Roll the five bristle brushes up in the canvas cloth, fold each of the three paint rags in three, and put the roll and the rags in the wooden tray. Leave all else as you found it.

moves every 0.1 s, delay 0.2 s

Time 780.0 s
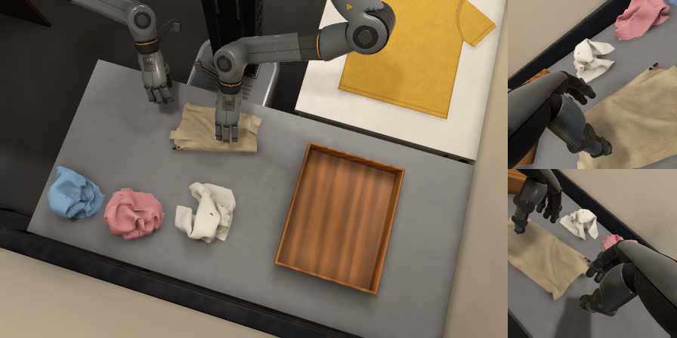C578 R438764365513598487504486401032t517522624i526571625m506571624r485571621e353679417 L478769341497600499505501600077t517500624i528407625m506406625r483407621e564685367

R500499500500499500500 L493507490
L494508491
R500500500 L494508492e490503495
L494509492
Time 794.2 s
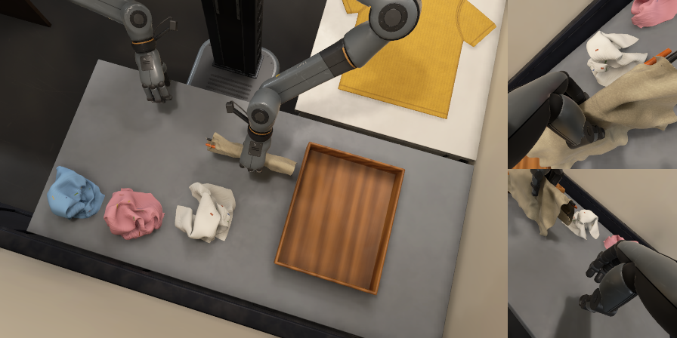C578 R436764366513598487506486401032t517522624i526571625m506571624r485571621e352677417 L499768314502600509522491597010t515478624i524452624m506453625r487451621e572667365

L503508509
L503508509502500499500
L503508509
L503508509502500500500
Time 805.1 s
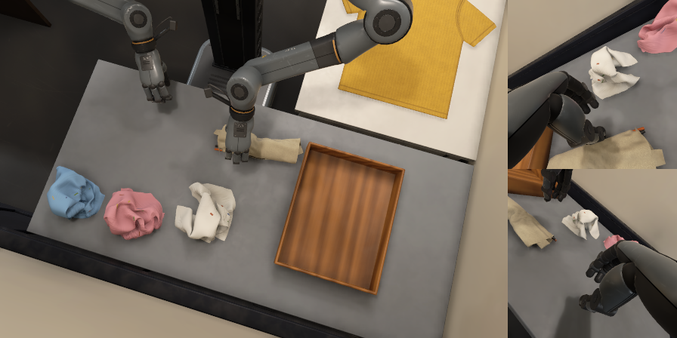C578 R436764366513598487506486401032t517522624i526571625m506571624r485571621e352677417 L485760320489599502498498600032t517477624i526429625m506429625r485429621e571673367

L484502486500484498500t500499500i500501500m500501500
L484502486500483498500t500499500i500499500
L484502486501483498500t500501500e470514488
L484502486501484498500
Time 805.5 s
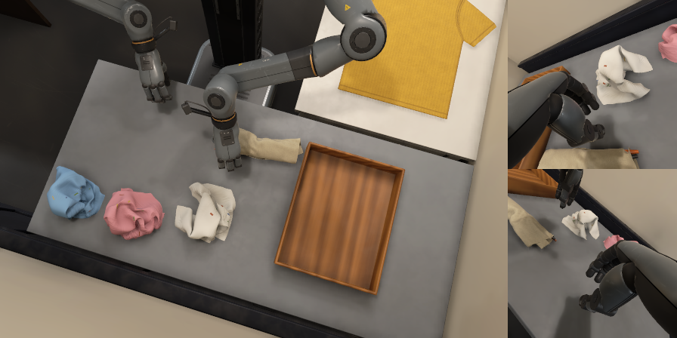C578 R436763366513598487506486401032t517522624i526571625m506571624r485571621e352677417 L478761314492600500473497596027t517475623i525433625m506431624r485431621e560682362

L484502485500484498500
L484502486500484498500
L484502486501484498500
L484502485500484498500
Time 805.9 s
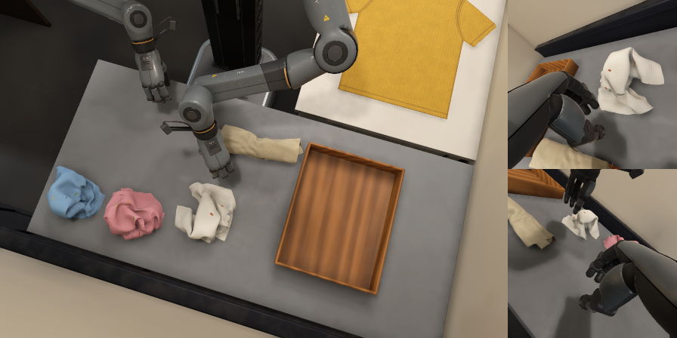C578 R436764366513598487506486401032t517522624i526571625m506571624r485571621e352677417 L471762307495600500450497586028t517476623i526431625m506431625r485431621e546688357

L485502486500484498500
L485502486500485498500
L485505486500487498500e464501496
L487510486500491499500e468499498
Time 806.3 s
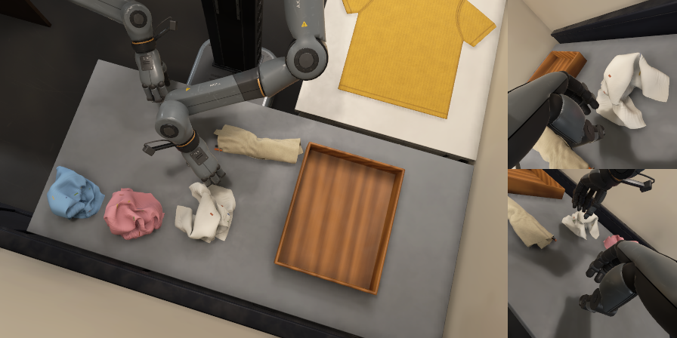C578 R436764366513598487506486401032t517522624i526571625m506571624r485571621e352677417 L464763301498600500430498571029t517476623i526431625m506431625r485431621e531692355

L489515487500495500500
L490519488500497500500
L491519488
L494516490
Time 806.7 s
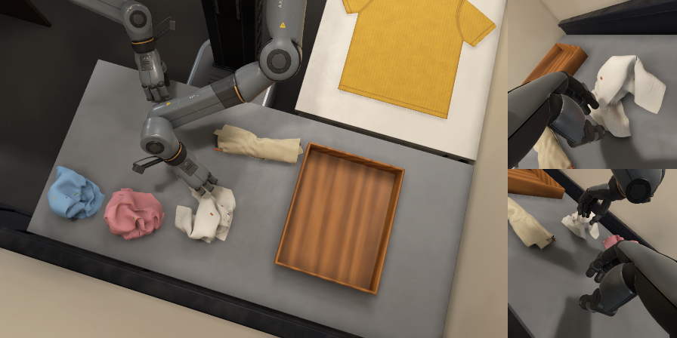C578 R436764366513598487506486401032t517522624i526571625m506571624r485571621e352677417 L459769295499600501422499562029t517476623i526431625m506431625r485431621e516693354

L496511493
L498505497
hold
hold
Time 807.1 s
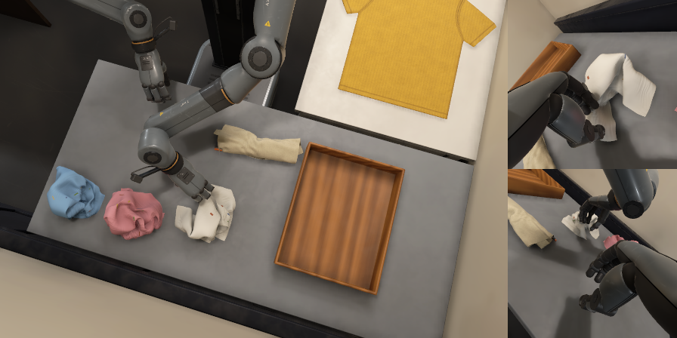C578 R436764366513598487506486401032t517522624i526571625m506571624r485571621e352677417 L456775292500600501421499562029t517476623i526431625m506431625r485431621e507694356

L500503500t500498500i500502500m500502500r500502500
L499507501500499500500t500496500
L499512501499497500500t500499500m500501500r500501500
L499515502499496500500t500496499i500503499m500502499r500505500
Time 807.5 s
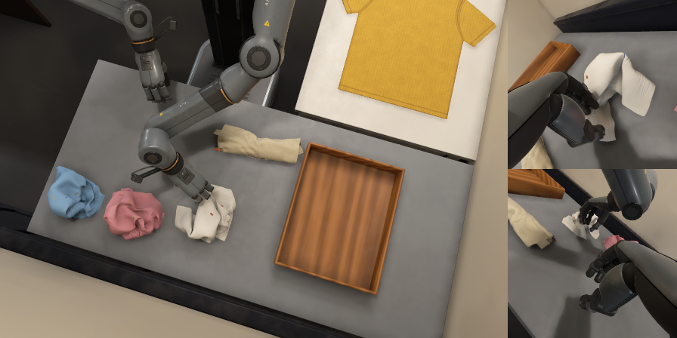C578 R436763366513598487506486401032t517522624i526571625m506571624r485571621e352677417 L456776292499600501421499562027t517475623i525432625m506432625r486432621e506694356

L498515502500497500500t500501500i500499500m500499500r500500499
L498514501500497499500i500499500m500499500r500499500
L499511500
L500508501
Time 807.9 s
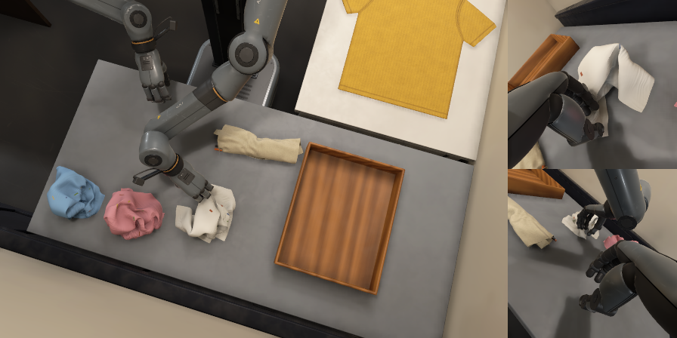C578 R436764366513598487506486401032t517522624i526571625m506571624r485571621e352677417 L456783292500600501418499558023t517473623i525433624m506433624r486434621e500695359

L500507501
L500507500
L500505500m500501500
L500503500
